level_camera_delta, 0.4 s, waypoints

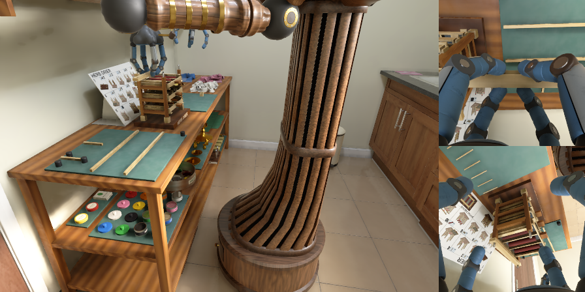R -170 122 1629, -14 97 -21, 18 -19 -97, 140, tips 0 -80 179, 79 0 179, 0 79 179, -79 0 179. L -292 196 1118, 0 100 0, 56 0 -83, 32, tips 0 26 178, 26 1 178, -2 -26 177, -26 -2 178. Base. Camera 1302, 0 44 90, 100 0 0

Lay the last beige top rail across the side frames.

R500501500500500500501t500500500i500500500m500500500r500500500 L530487641500500499485t499492496i492492496m508509496r512509494 B500500500
